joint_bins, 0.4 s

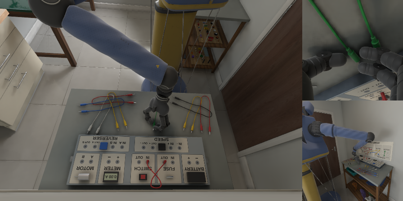R joints 73 50 -110 112 -62 -47 114, 670 -344 8, 36 -22 -91, 79 58 17, 20, tips 0 -22 158, 15 21 160, -15 21 160. Torso joints 860. Base. Camera 961 -482 793, -49 17 -86, 21 97 8

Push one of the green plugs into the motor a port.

128 128 128 128 128 128 128 15 128 132 129 128 123 127 128 122 128 128 128 128 128
